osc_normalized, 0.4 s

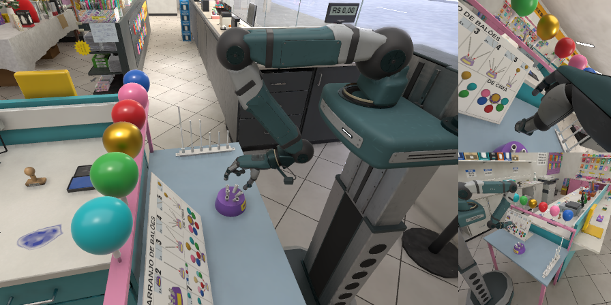R 384 -48 95, 46 -6 -89, 86 -22 46, 42, tips 15 4 125, 16 78 125, 6 44 74. Base. Camera 491 551 673, -11 -79 -60, -99 12 3

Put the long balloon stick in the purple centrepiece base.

[0.223, -0.457, 0.222, -0.004, -0.007, -0.262, 0.53, 0.000, 0.090, 0.001, 0.000, -0.043, 0.002, 0.000, 0.000, 0.000, 0.000, 0.000, 0.000]
